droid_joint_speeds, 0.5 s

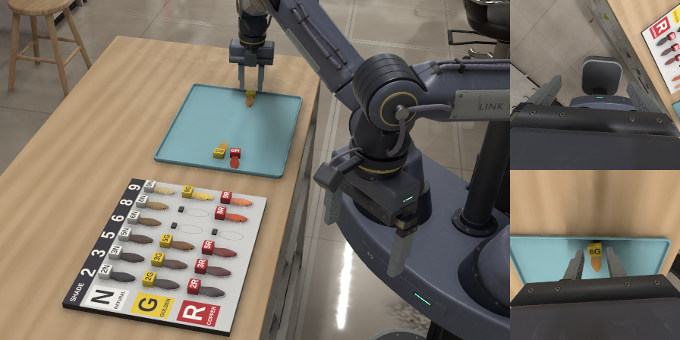R joints 62 33 -52 80 35 61 14, 19 -695 879, -1 0 -100, -75 66 1, 36. L joints -32 19 -5 78 -16 92 28, 432 108 1153, 0 0 -100, 0 -100 0, 110. Torso joints 493. Camera 952 540 1748, -49 -63 -59, -80 59 3

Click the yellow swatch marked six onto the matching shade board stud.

[0.02, 0.04, 0.03, 0.01, 0.03, -0.04, -0.02, 0.67, 0.00, 0.00, 0.00, 0.00, 0.00, 0.00, 0.00, 0.00, 0.000]
